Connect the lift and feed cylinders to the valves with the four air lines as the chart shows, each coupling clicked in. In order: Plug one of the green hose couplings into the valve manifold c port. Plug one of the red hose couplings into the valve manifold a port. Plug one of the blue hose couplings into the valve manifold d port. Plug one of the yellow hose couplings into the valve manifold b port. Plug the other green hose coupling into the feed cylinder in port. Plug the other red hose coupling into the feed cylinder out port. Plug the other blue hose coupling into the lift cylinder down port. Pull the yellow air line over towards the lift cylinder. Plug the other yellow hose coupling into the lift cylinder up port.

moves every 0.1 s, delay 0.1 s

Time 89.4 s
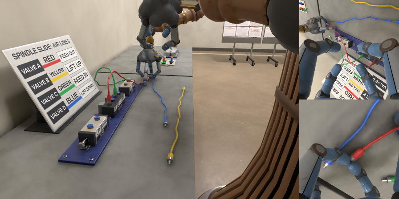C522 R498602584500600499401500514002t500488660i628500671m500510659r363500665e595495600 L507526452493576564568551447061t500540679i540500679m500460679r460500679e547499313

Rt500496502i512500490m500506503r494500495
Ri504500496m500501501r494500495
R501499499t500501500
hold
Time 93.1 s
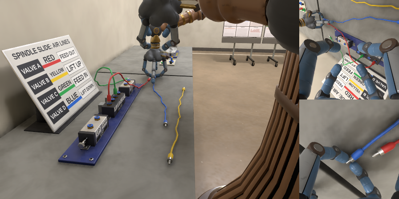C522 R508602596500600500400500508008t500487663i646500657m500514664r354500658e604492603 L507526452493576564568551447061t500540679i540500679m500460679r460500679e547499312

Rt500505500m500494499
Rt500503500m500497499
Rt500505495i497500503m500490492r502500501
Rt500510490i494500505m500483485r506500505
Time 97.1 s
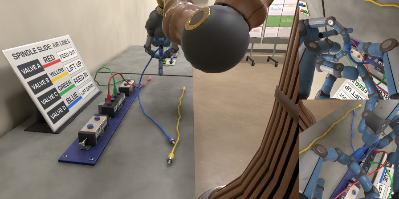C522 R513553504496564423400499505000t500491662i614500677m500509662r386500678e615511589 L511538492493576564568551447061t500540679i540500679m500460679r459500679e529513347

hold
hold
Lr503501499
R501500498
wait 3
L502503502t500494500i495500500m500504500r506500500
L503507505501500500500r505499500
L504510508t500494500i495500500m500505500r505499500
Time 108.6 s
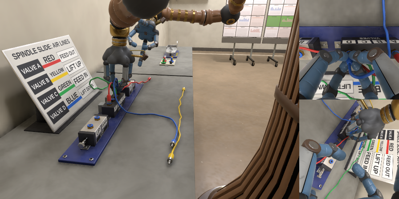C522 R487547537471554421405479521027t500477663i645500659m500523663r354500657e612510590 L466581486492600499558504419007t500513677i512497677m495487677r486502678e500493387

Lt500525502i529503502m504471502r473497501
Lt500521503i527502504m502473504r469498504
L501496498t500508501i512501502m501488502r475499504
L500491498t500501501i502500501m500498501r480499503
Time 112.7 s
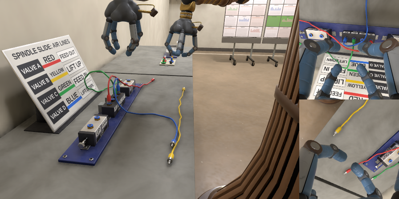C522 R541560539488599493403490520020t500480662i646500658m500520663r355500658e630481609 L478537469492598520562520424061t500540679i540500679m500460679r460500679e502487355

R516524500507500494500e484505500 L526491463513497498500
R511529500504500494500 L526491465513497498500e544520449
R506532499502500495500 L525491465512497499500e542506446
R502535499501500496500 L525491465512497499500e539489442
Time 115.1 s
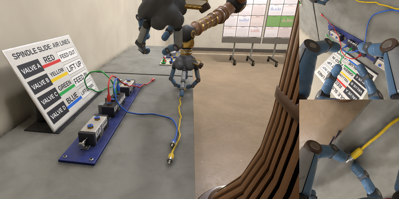C522 R546602540500600500402500521020t500480662i646500658m500520663r354500657e623496601 L506526432488576564571551452061t500540679i540500679m500460679r460500679e561481294

hold
hold
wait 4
R501500501
hold
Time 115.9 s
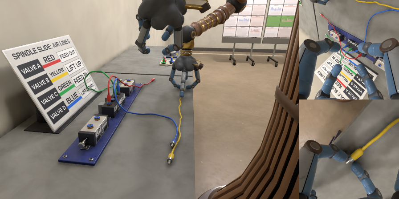C522 R546602540500600500402500521020t500480662i646500658m500520663r354500657e623496601 L506526432488576564571551452061t500540679i540500679m500460679r460500679e561481294

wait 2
Rt500504500m500495500
hold
Rt500504501m500495500
Rt500504501m500495500
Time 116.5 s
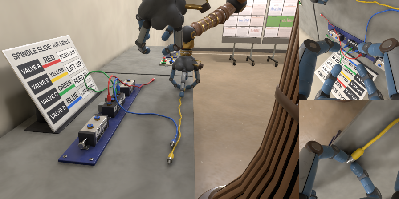C522 R546602540500600500402500521013t500484662i646500658m500516663r354500657e623496601 L506526432488576564571551452061t500540679i540500679m500460679r460500679e561481294

Rt500505500m500495500
Rt500505500m500495500
Rt500505500m500495500
Rt500500499m500499499
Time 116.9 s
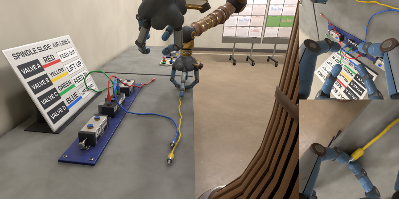C522 R546602540500600500402500521004t500488663i646500658m500512663r354500657e623496601 L506526432488576564571551452061t500540679i540500679m500460679r460500679e561481294

Rt500505495i497500502m500490492r503500503
Rt500511490i493500506m500482484r507500506
Rt500514489i492500506m500480482r508500506
Rt500509492i492500506m500486488r508500506
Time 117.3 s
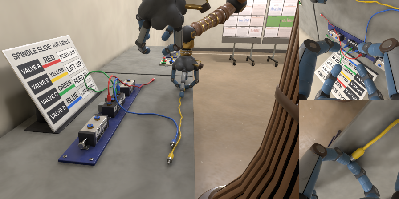C522 R546602540500600500402500521000t500490662i642500661m500509662r358500661e623496601 L506526432488576564571551452061t500540679i540500679m500460679r460500679e561481294

Rt500508494i492500506m500487490r508500506
Rt500509493i492500506m500486489r508500505
Rr508500505
Rt500510492i492500505m500485487r508500505
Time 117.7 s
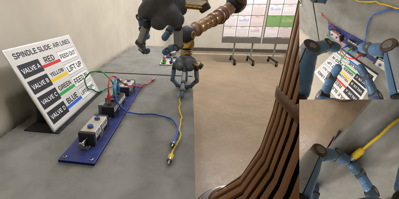C522 R546602540499600499402500521000t500490662i637500665m500509662r366500667e623496601 L506526432488576564571551452061t500540679i540500679m500460679r460500679e561481294

R500500500t500512490i492500505m500482484r508500505
Rt500514488i492500505m500479481r508500505
Rt500516486i492500505m500476478r508500505
Rt500517485m500475476r508500505
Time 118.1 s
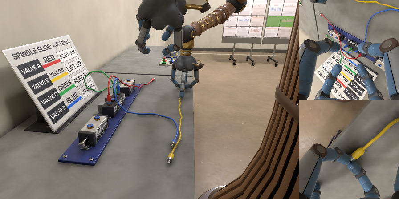C522 R546602540500600500402500521000t500490662i635500666m500509662r371500670e623496601 L506526432488576564571551452061t500540679i540500679m500460679r460500679e561481294

R501500500i492500505m500474476r508500505
Rt500517484m500473474r508500505
R501497500t500518484i492500505r508500505
R501492499t500519483i492500505m500472473r507500504
R501484500i492500505m500472472
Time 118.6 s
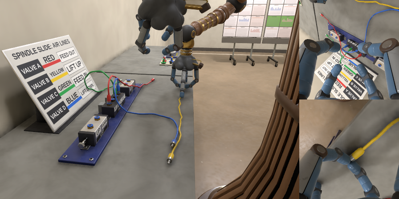C522 R546601540500600500402500521000t500490662i631500669m500509662r376500674e623495601 L506526432488576564571551452061t500540679i540500679m500460679r460500679e561481294

R501474500t500516486i492500505m500475477r503500501
R500467497498499500500t500513489i491500505m500479482r505500502
R499464490496499500500t500510492i491500504m500483487r505500502
R498467482493499500500t500512490i492500504m500481484r505500502
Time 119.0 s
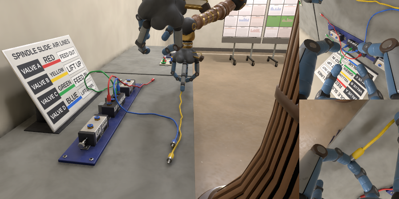C522 R546591539499600499402500520000t500491663i622500674m500509663r381500676e624492604 L506526432488576564571551452061t500540679i540500679m500460679r460500679e561481294

R496474473490498501500t500514487m500478480
R495480465487496501500t500516485m500475477r501500500
R494485460484496501500t500518483i499500500m500473473
R493487458483496502500t500520481m500471470
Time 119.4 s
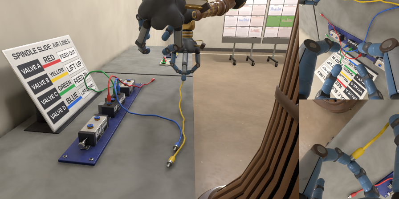C522 R544579528499599485401501517000t500490663i615500677m500509663r386500678e624491604 L506526432488576564571551452061t500540679i540500679m500460679r460500679e561481294

R493488458483496502500r499500500
R494488457483496502500i501500500
R494489457483496502500
R491488459483496502500 L502499502
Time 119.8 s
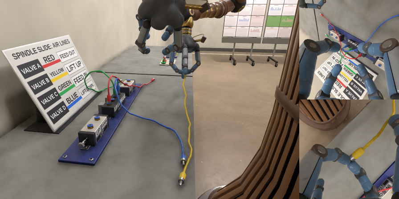C522 R541573509498592461401502510000t500491663i615500677m500509663r385500677e622496601 L506526432488576564571551452061t500540679i540500679m500460679r460500679e561481294

R487486463483497502500 L502497507
R481485469485497501500 L504494516
R473483476486497501500 L505490526
R466481484488497502500t500518483m500472473 L506489534
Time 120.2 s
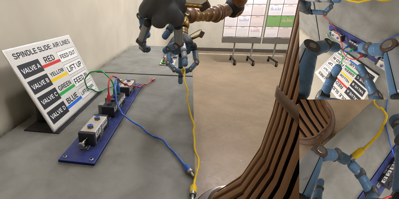C522 R535567492499580440400502504000t500491663i615500677m500509663r385500677e618502597 L507525435488576564571551452061t500540679i540500679m500460679r460500679e557483296

R461479490489498502500t500519483m500472472 L507490540
R461479493490498501500t500520481m500470470 L507495541500501500500
R465481494491499501500 L506504539
R473485495493499502500 L504516534
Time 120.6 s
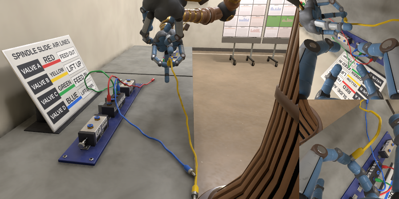C522 R518558486501569428400501499000t500491663i615500677m500509663r385500677e605507592 L509521452489577563571551451061t500540679i540500679m500460679r460500679e541489308

R483490496 L504526530e488521527
R491494498498500501500 L503529527e493520524
Rt500517484i498500500m500474475r502500500 L502528523e496519521
Rt500514488i495500502m500479481r505500502 L501522517
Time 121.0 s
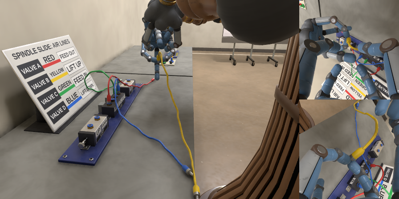C522 R509553484502564423400500498000t500491663i615500677m500509663r385500677e598508590 L510533467490577564571551451061t500540679i540500679m500460679r460500679e534500323

Rt500510491i495500502m500484486r505500502 L501514511
R501499499499501500500t500509492i499500501m500485487r501500501 L501508506
Ri502500499r498500499
hold
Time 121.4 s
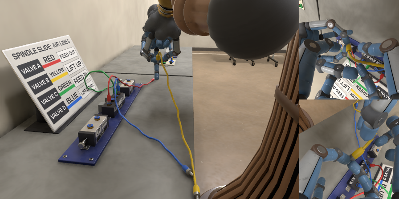C522 R509553484501564423400500498000t500490663i611500679m500509663r389500679e599509590 L510538472489576564571551451061t500540679i540500679m500460679r460500679e534503326

Ri503500499m500485488r497500499
hold
hold
hold
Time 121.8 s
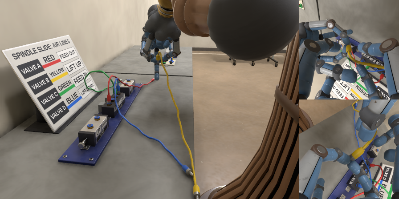C522 R509553484501564423400500499000t500490663i615500678m500509663r385500678e599509590 L510538472489576564571551451061t500540679i540500679m500460679r460500679e534503326

hold
hold
hold
hold
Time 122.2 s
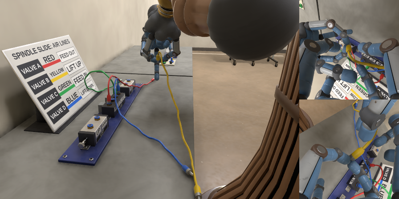C522 R509553484501564423400500499000t500490663i615500678m500509663r385500678e599509590 L510538472489576564571551451061t500540679i540500679m500460679r460500679e534503326

hold
hold
hold
hold
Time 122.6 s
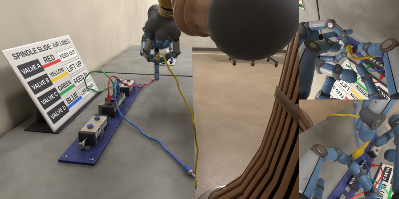C522 R509553484501564423400500499000t500490663i615500678m500509663r385500678e599509590 L510538472489576564571551451061t500540679i540500679m500460679r460500679e534503326

L501503502t500499500i498500500m500501500r501500500
L500507506500499500500t500495500i494500500m500505500r505500500
L500510509
R501499500 L500511510t500495500i494500500m500505500r505500500
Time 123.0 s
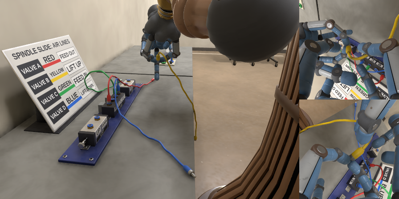C522 R509553484501564423400500499000t500490663i615500678m500509663r385500678e599509590 L509540473489576564571551451058t500539679i538500679m500461679r461500679e534504327

L500510510t500495500i494500500m500505500r505500500
L500509508t500495500i494500500m500505500r505500500
L502507506t500495500i494500500m500505500r505500500
L502505504t500495500i494500499m500505500r505500500
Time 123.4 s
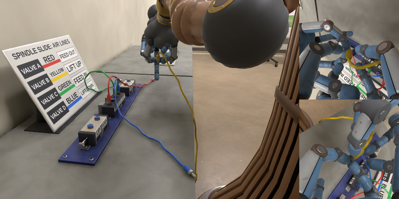C522 R509553484501564423400500499000t500490663i615500678m500509663r385500678e599509590 L509545478489576563571551451043t500531679i530500679m500468679r468500679e534508332

Lt500495500i494500499m500505500r505500500
Lt500495500i494500500m500505500r505500500
L501500499t500495500m500505500r505500500
Lt500495500i495500500m500505500r505500500
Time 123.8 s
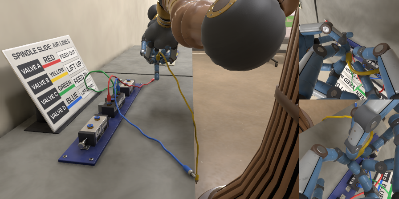C522 R509553484501564423400500499000t500490663i615500678m500509663r385500678e599509590 L509546479489576564571551452033t500526679i524500679m500473679r473500679e534508332

Lt500495500i494500500m500505500r505500500
Lt500495500i494500500m500506500r506500500
Lt500495500i494500500m500506500r506500500
Lt500495500i496500500m500506500r506500500
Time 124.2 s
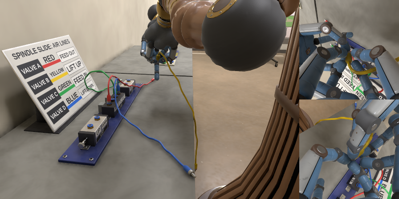C522 R509553484501564423400500499000t500490663i615500678m500509663r385500678e599509590 L509546479489576564571551452020t500519679i518500680m500480679r480500679e534508332

Lt500495500i499500499m500506499r506500499
Lt500500499m500506500r506500500
Lt500501499m500501499r506500499
Lt500487492i480500489m500518489r517500489
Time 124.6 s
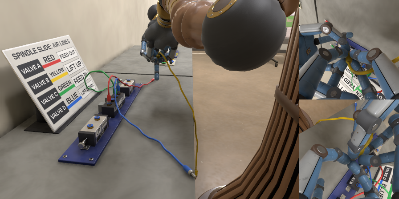C522 R509553484501564423400500499000t500490663i615500678m500509663r385500678e599509590 L509546479489576564571551452013t500516680i518500680m500484680r485500680e534508332

Lt500475485i464500476m500532476r531500476
Lt500475485i463500475m500533476r531500476
Rt500510492i501500499m500483486r499500499
Rt500512490m500480483 Lt500477485i465501475m502533475r532501476
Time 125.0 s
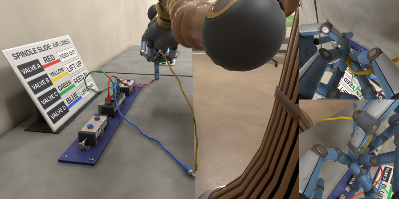C522 R509553484501564423400500499000t500491663i615500678m500509663r385500678e599509590 L509547479489576564571551451008t500514678i515499679m499486678r487500678e534508332

Rt500514488m500478479 Lt500476485i464501474m502534475r533501475
Rt500516486m500475476 Lt500476484i463501473m502535474r533501474
Rt500518484m500472473 Lt500475483i463502472m503536473r534500473
Rt500512490m500481484 Lt500473481i460502469m503538469r537500470
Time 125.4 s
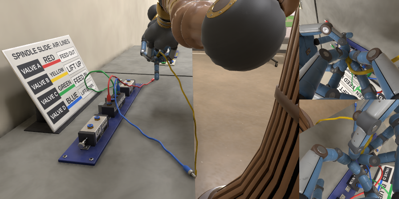C522 R509553484501564423400500499000t500491663i616500677m500509663r384500677e599509590 L509547479489576564571551451008t500513678i515499679m499486678r487500678e534508332

Rt500502498m500496497 Li459502468m503539469r538500469
Rt500499500m500501500 Lt500472480i459502467m503540468
Rt500498500m500502500 Lt500471479i457502464m503542465r540500466
Rt500497500m500502500 Lt500470478i455502463m503543464r541500464
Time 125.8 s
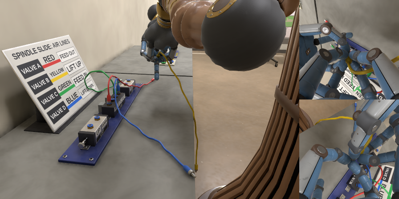C522 R509553484501564423400500499000t500490663i616500677m500510664r384500677e599509590 L509547479489576564571551451008t500513678i515499679m499486678r487500678e534508332

Rt500496500m500502500
Rt500493500i510500495m499508499r490500495
Rt500489500i520500489m499514499r481500489
Ri520500488r480500488 Lt500469477i456501462m502543463r542500463
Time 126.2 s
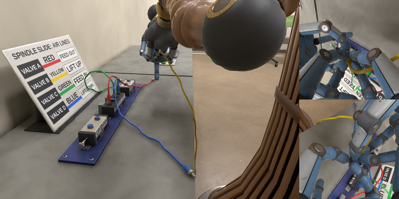C522 R509553484501564423400500499008t500486663i617500676m500513663r383500676e599509590 L509547479489576564571551452008t500513678i514499678m498486678r487500678e534508332

Ri518500488m500506500r481500487
Ri506500496r487500491
Ri508500494r492500494
R501498500i510500492r496500497 L501500500
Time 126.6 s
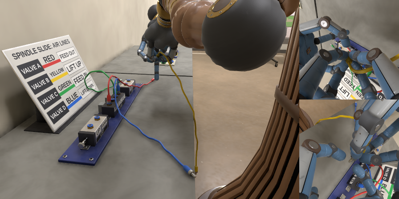C522 R509553484501564423400500499028t500477663i635500667m500524662r359500661e599509590 L509546479489576564571551452007t500513678i514498678m497487678r487501678e534508332

R501499503i511500491r499500499
R501499508i512500490r497500497
R501499515500500500500i513500489r498500498
R501497523i514500487r497500497
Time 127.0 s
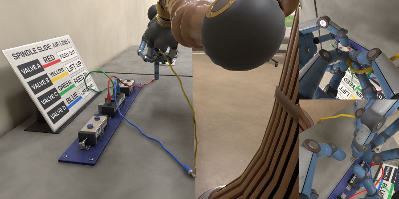C522 R509553486501564423400500499027t500477663i639500663m500524662r356500659e600509590 L509546479489577563571551451007t500513678i513497678m496487678r487501678e533508332

R500494530500499500500i512500488
R500489534i501500499 L499500498499500500500
R498483536500500501500i497500503 L495502496496501500500
R493482535500502502500i496500504 L490504494492502500500
